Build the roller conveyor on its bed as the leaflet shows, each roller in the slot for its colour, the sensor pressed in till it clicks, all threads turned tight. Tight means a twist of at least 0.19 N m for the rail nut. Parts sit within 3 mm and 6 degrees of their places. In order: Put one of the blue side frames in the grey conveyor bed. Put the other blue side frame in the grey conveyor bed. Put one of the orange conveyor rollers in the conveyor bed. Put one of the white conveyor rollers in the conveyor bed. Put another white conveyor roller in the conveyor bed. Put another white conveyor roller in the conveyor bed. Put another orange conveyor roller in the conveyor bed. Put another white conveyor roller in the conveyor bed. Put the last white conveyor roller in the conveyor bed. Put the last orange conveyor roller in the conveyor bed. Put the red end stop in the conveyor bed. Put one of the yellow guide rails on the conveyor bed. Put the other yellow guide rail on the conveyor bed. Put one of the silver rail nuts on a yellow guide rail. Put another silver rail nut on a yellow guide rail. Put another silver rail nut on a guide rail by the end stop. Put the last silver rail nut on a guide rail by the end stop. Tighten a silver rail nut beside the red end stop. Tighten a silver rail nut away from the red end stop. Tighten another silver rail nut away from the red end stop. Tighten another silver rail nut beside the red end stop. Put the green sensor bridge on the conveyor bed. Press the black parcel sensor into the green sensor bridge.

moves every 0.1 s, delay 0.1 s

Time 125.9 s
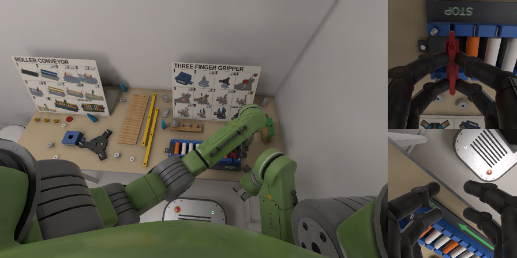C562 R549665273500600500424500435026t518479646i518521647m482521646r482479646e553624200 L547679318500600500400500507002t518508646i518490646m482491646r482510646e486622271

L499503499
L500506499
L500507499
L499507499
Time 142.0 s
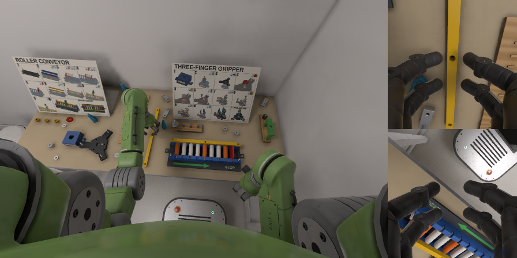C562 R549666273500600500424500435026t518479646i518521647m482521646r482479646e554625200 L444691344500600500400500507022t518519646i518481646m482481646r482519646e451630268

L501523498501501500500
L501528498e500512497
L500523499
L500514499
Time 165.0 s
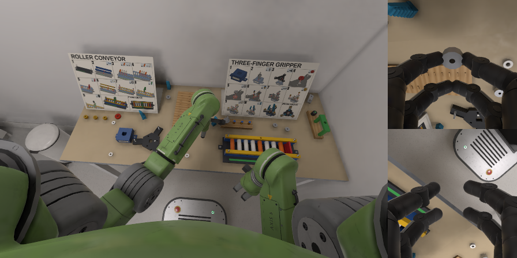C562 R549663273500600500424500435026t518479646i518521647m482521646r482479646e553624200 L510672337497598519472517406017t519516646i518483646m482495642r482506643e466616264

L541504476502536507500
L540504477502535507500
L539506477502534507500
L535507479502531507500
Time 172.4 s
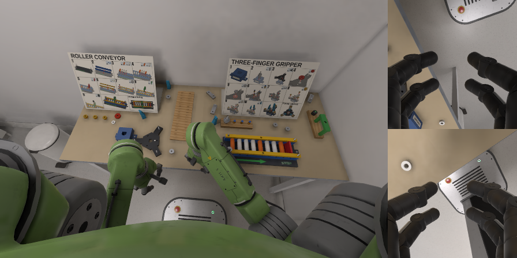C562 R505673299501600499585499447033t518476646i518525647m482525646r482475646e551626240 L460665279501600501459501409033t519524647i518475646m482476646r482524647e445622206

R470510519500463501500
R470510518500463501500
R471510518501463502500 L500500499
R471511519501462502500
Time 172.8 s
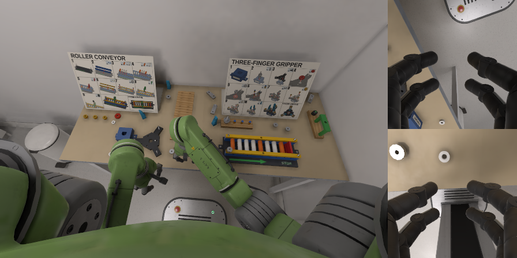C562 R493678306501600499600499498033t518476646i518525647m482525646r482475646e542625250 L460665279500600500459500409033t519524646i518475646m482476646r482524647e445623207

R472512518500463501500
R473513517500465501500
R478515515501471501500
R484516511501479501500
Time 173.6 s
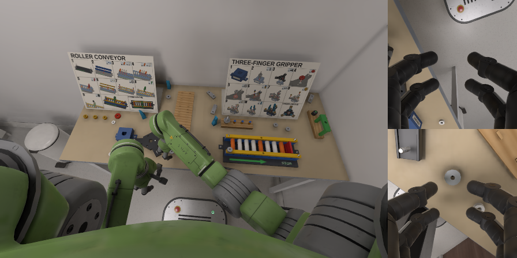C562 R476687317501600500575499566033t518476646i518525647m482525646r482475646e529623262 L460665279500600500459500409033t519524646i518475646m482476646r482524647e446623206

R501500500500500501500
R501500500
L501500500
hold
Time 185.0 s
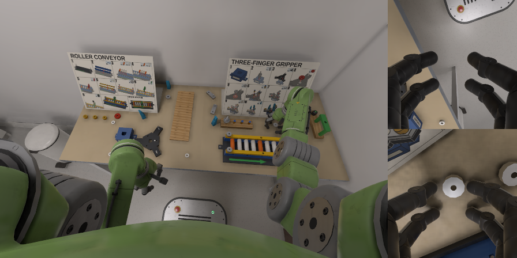C562 R607699356500600501583500445031t519477646i518524647m482523647r482477647e574620287 L460665279500600500459500409033t519524647i518475646m482476646r482524647e445623206

Rt500507498i500488496m500488497r500512496
Rt500512495i500481492m500483493r500518492
Rt500516493i500478491m500480491r500520491
R499494500m500487494r500513494
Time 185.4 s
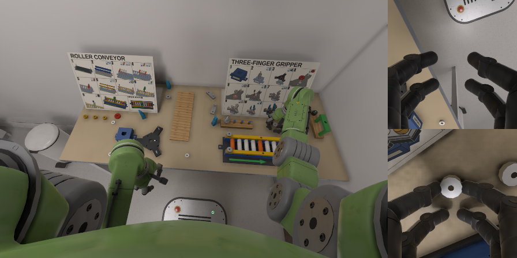C562 R607699355500600501583500445018t519482646i518516646m482509644r482492643e574620287 L460665279500600500459500409033t519524646i518475646m482476646r482524647e445623206

R499484500t500517494i500478491m500488495r500511495
R499473497500502500500t500516494
R500465492500506500500m500489495
R502462484500514500500
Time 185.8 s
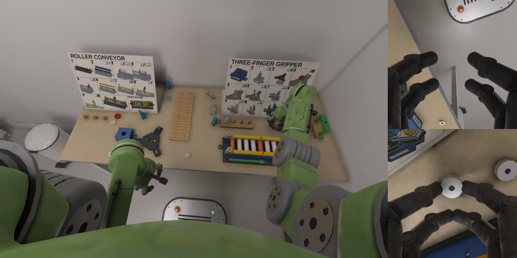C562 R607693355500600501583500444017t519483646i518517646m482506642r482495642e574619286 L460665279500600500459500409033t519524647i518475646m482476646r482524647e445623206

R503464472499525500500
R506471462499532501500
R509479456499534501500
R511485451499534501500
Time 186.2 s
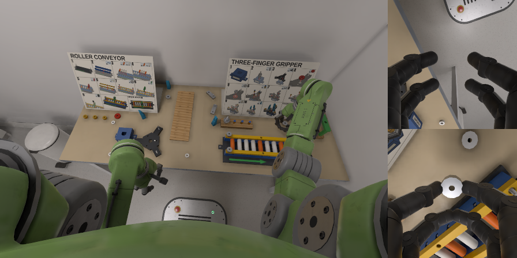C562 R609679345501600501561501421017t519483646i518517646m482506643r482495642e572620277 L460665279500600500459500409033t519524646i518475646m482476646r482524647e445623206

R512490448499533501500
R512494448498532500500
R510498450498529500500
R507504460499523500500e492503477
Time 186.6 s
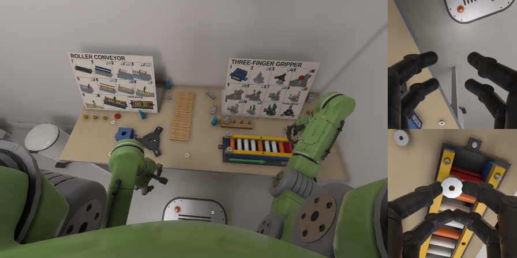C562 R614674325500600501519501402017t519483646i518517646m482506643r482495642e569623263 L460665279500600500459500409033t519524646i518475646m482476646r482524647e445623207

R505512473499515501500 Le501501501
R503514485499509500500
hold
R500502498499501500500 L500499500
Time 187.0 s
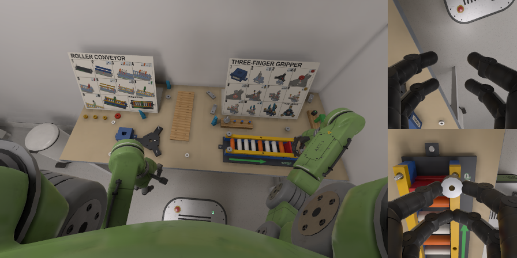C562 R616677313500600501494501400017t519483646i518517646m482506643r482495642e566626256 L460665279500600500459500409033t519524646i518475646m482476646r482524647e445624207

R499500499
hold
hold
R499500499500499498500
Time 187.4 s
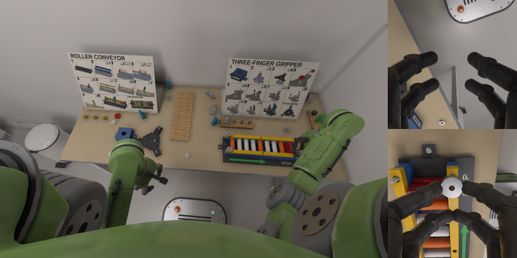C562 R616678313500600500493500400017t519483646i518517646m482506643r482495642e566626255 L460665279500600500459500409033t519524646i518475646m482476646r482524647e445623207

R499502499500499497500
R499505498500500497500
R499507498
R499507499
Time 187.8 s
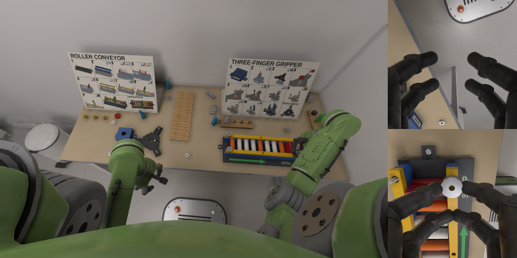C562 R616679312503600500494500400017t519483646i518517646m482506643r482495642e565626255 L460665279500600500459500409033t519524646i518475646m482476646r482524647e445623207

R500507500
R500507500
R499507499
R499504499
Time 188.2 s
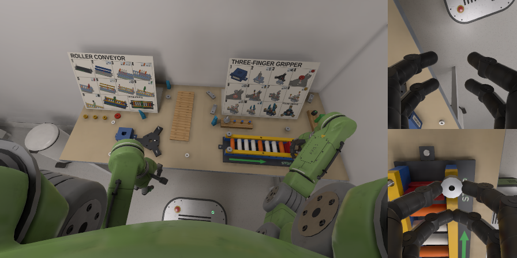C562 R616682312504600500494500400017t519483646i518517646m482506643r482495642e564628254 L460665279500600500459500409033t519524646i518475646m482476646r482524647e445623207

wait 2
Rt500508497i500488496m500494497r500506497
R500501499500500500500t500501500i500500501m500499500r500501500
Rt500499500i500501500m500501500r500499500
Rt500499500i500501500m500501500r500498500
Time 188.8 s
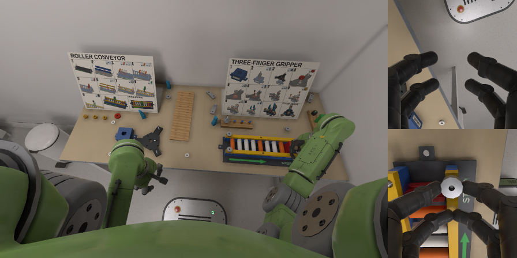C562 R616683312504600500494500400020t519482646i518518647m482507643r482494643e564628254 L460665279500600500459500409033t519524646i518475646m482476646r482524647e445623207

Rt500498500i500502500m500502500r500498500
Rt500498500i500503500m500503500r500498500
Rt500494500i500506500m500511502r500489502
Rm500513503r500487503
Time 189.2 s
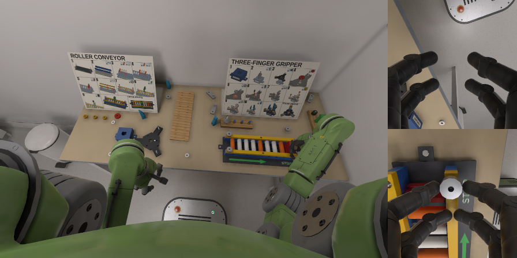C562 R616684312504600500494500400025t519479647i518520647m482510643r482491643e564628254 L460665279500600500459500409033t519524646i518475646m482476646r482524647e445623207

Rt500498500m500511503r500488503
Rm500507502r500492502
R499494500m500504501
R499484500
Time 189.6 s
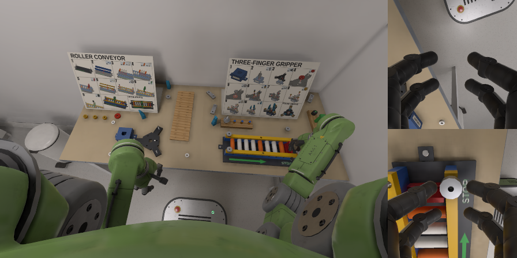C562 R616683312504600500494500400033t519475647i518524647m482522646r482478646e564628254 L460665279500600500459500409033t519524647i518475646m482476646r482524647e445623207

R500477503
R501475508500499500500m500501500r500499500
R503479522500496500500
R505486540500492501500
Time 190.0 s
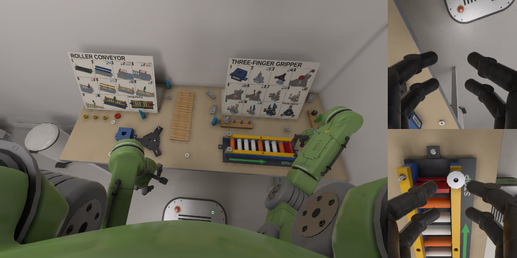C562 R617674315504600500495501400033t519476647i518524647m482524647r482476646e565625256 L460665279500600500459500409033t519524646i518475646m482476646r482524647e445623207

R507496554499490502500
R508507561500489502500
R507516560500489501500
R506523555501490501500
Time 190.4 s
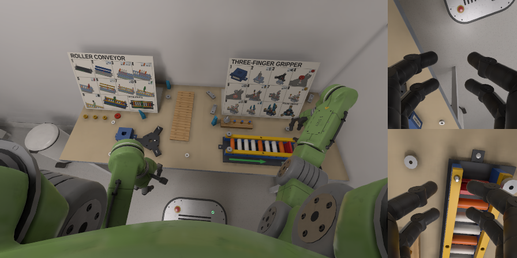C562 R619675337501600499510499400033t519476647i518525647m482524647r482476646e574620272 L460665279500600500459500409033t519524646i518475646m482476646r482524647e445623207

R504527542502492501500
R502528525502495500500
R501521510
R500510502
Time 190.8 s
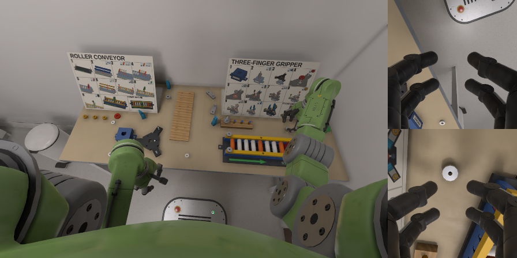C562 R621684351500600498519498402033t519476647i518525647m482524647r482476646e581616287 L460665279500600500459500409033t519524646i518475646m482476646r482524647e444623206

hold
hold
hold
R499512499501500500500
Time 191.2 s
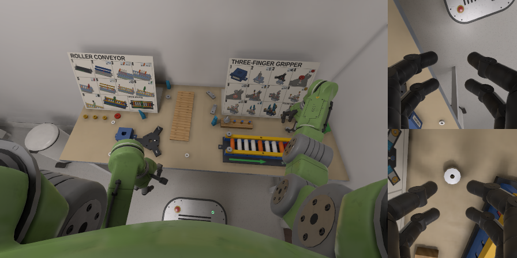C562 R621687353500600500519500402033t519476647i518525647m482524647r482476646e581616288 L460665279500600500459500409033t519524646i518475646m482476646r482524647e444623206

R499523498
R500527497501500500500
R500522499
R499514499
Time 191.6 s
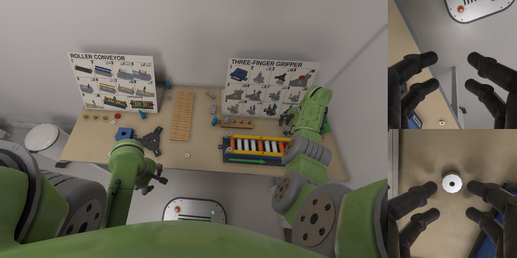C562 R621696352500600500519500402033t519476647i518525647m482524647r482476646e581618287 L460665279500600500459500409033t519524647i518475646m482476646r482524647e444623206

hold
hold
hold
Rt500506500i500494500m500494500r500505500
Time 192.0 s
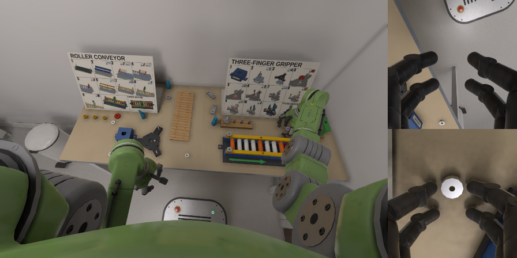C562 R621698352500600501519501402033t519476647i518525647m482524647r482476646e581619288 L460665279500600500459500409033t519524646i518475646m482476646r482524647e444623206

Rt500511500i500489500m500489500r500511500
Rt500503499i500495499m500495499r500504499
Rt500507497i500487496m500488496r500512496
Rt500513494i500480491m500482492r500517492
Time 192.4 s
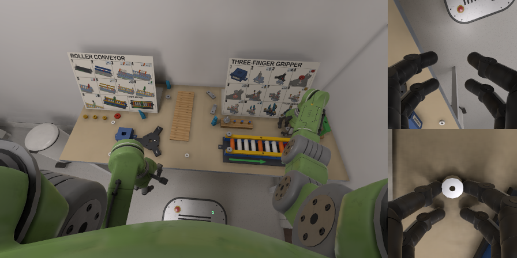C562 R621698352500600501519501402021t519481646i518519647m482516646r482483646e581619288 L460665279500600500459500409033t519524646i518475646m482476646r482524647e444623206

Rt500516494i500478490m500480491r500520492
R500494499m500488494r500512495
R500485499t500516494i500478491m500490496r500510496
R499473498500501500500
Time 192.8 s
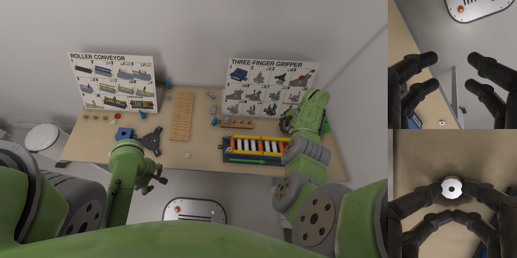C562 R621697352500600501519501402018t519483646i518517646m482505642r482494642e581619287 L460665279500600500459500409033t519524646i518475646m482476646r482524647e444623206

R498464497500503500500
R497460490500507500500
R496461479499513500500
R495469467499515501500
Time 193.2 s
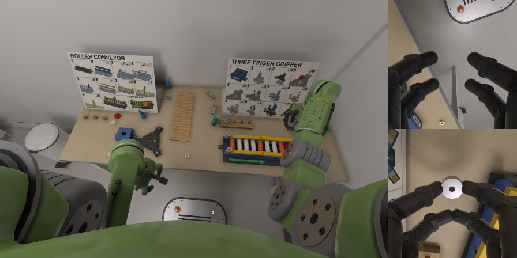C562 R620683350501600502512501401017t519483646i518517646m482505642r482494642e579618284 L460665279500600500459500409033t519524646i518475646m482476646r482524647e444623206

R493479459499513501500
R493492461499510501500
R494504472498506500500
R497509484
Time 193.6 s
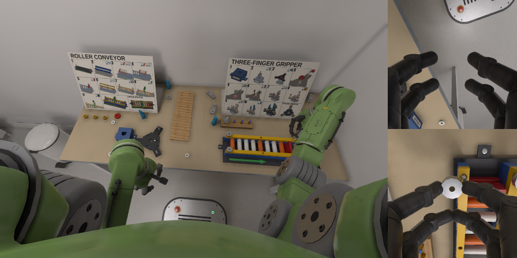C562 R618676335500600502495502400017t519483646i518517646m482505642r482494642e574622273 L460665279500600500459500409033t519524646i518475646m482476646r482524647e445623207

hold
hold
hold
R499499499
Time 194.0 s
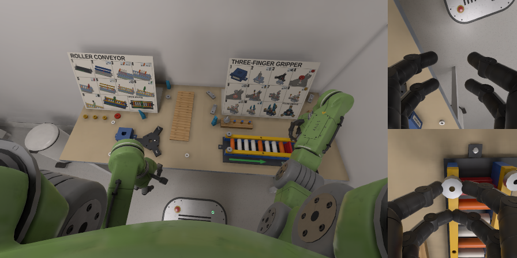C562 R618678332501600500494500400017t519483646i518517646m482505642r482494642e573623270 L460665279500600500459500409033t519524647i518475646m482476646r482524647e445623206

R499500499500501500500
R499503499501501498500
R499505499
R499507499
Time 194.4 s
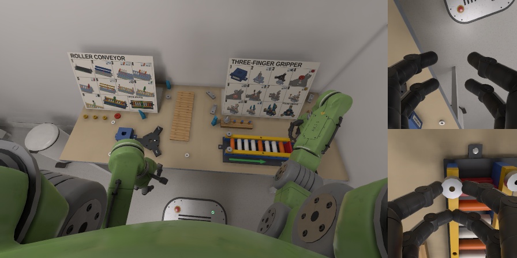C562 R618679332502600500493501400017t519483646i518517646m482505642r482494642e573624270 L460665279500600500459500409033t519524647i518475646m482476646r482524647e445623207

R499508499
R499509499
R499506499
R500502499
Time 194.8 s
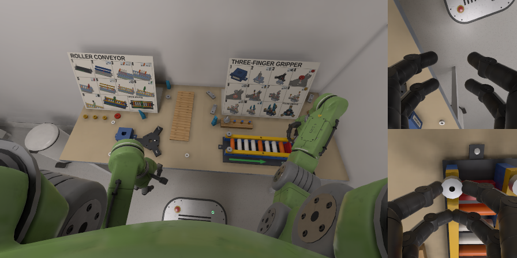C562 R618683332502600500493501400017t519483646i518517646m482505642r482494642e572625269 L460665279500600500459500409033t519524646i518475646m482476646r482524647e445623207

hold
hold
Rt500508497i500488496m500495498r500505498 L507496504500497500500t500498500i500503500m500502500r500497500
Rt500501500i500499500m500499500r500501500 L516492510500493500500t500494499i500508498m500507499r500492498
Rt500499500i500501500m500501500r500499500 L528494519500487500500t500498500i500502500m500502500r500497500
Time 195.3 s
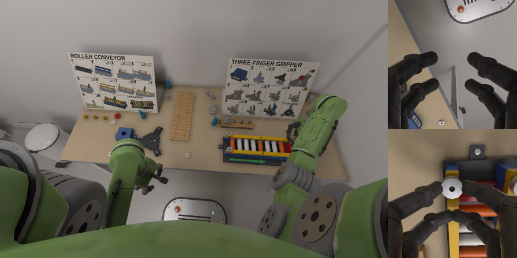C562 R618683332502600501494501400018t519483646i518517646m482505643r482494642e572625269 L461665280500600500460500408032t519524646i518476646m482476646r482524647e444623208

Rt500499500i500502500m500501500r500499500 L539498526500481499500t500502500i500498500m500498500r500502500
Rt500498500i500502500m500502500r500498500 L548502531500478499500i500496501m500497501r500504501e504503551
Ri500503500m500503500r500497500 L552504534500476499500e514505553
Rt500494500i500505500m500512502r500489502 L553504535501476499500
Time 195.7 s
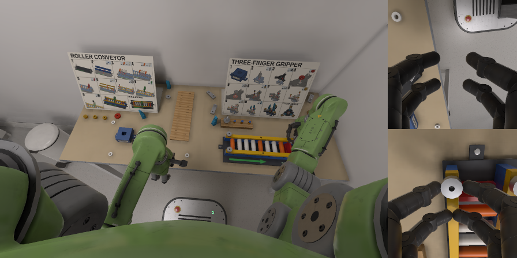C562 R618683332502600501494501400023t519481647i518519647m482507643r482492643e572625269 L476664290500600499484499401030t519523646i518477646m482477646r482522646e442622225

R500500499500499500500t500495500m500513503r500488503 L553505534501476499500
R500499498500492501500t500497500m500512503r500489503 L552505533501476499500
R500498497500483502500r500493502 L552505534501476499500
R500499495499470502500m500504501r500496501 L552505535502476499500e537501542
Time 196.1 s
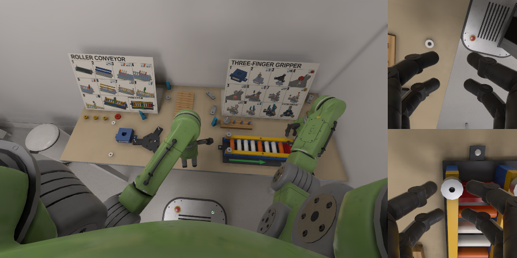C562 R618684332502600500498500400033t519475647i518524647m482520646r482480645e572626269 L497668304499600499518499402031t519524646i518476646m482477647r482523647e453623246

R501499493499459501500 L552505535502475499500
R502499492500452500500m500502500r500498500 L553505535501475498500
R503499492501450500500 L552505534501476498500
R504499493500452500500 L548507532502477498500
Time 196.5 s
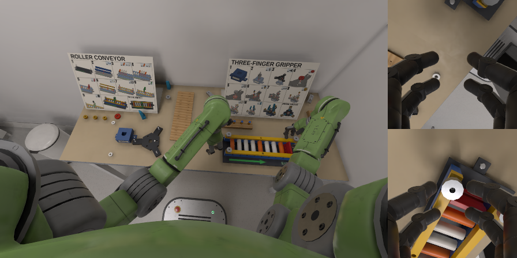C562 R618684330500600500550500413033t519475647i518524647m482524647r482476646e572624267 L519670319499600498551499414031t519524646i518476646m482477647r482523647e469621264

R504499494500456500500 L543508529502480499500
R504499496500464500500 L533510523502485499500
R502499498500474500500 L521511515502490498500
R500498498500486500500 L509508507502494498500
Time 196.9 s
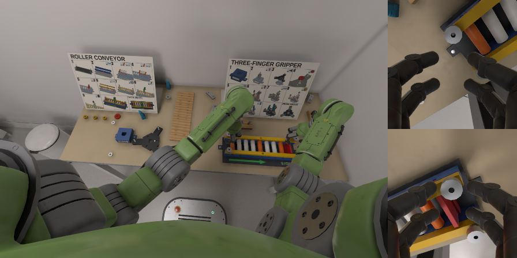C562 R620684327500600500591500459033t519475647i518524647m482525647r482475646e572622266 L537674331499600499573500432031t519524646i518476646m482477647r482523647e483615277

R499498498500495500500
L499500500501500499500
hold
hold
